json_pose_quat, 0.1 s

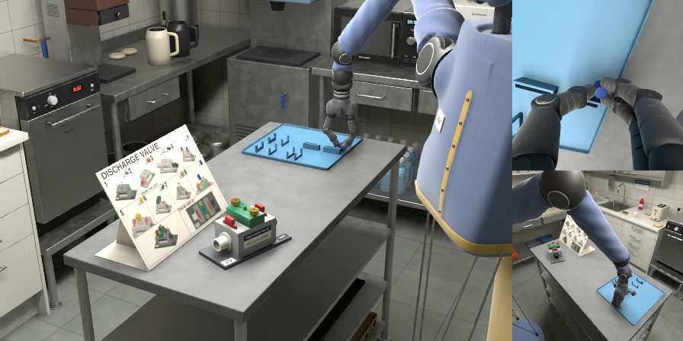R 164 -963 38, 0 0 -100, -92 40 0, 7, tips 0 -15 175, 15 14 177, -15 16 177. Base. Camera 775 1456 1025, -11 -91 -40, -99 13 -2
{"arm": {"position": [0.164, -0.963, 0.038], "rotation": [0.002, 0.547, -0.837, 0.000], "gripper": 0.007, "thumb": [0.000, -0.015, 0.175], "index": [0.015, 0.014, 0.177], "middle": [-0.015, 0.016, 0.177]}, "base": [0.000, 0.000, 0.000]}

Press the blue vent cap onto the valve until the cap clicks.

{"arm": {"position": [0.164, -0.964, 0.050], "rotation": [0.002, 0.549, -0.836, -0.001], "gripper": 0.000, "thumb": [0.000, 0.016, 0.157], "index": [0.015, -0.012, 0.164], "middle": [-0.015, -0.011, 0.164]}}
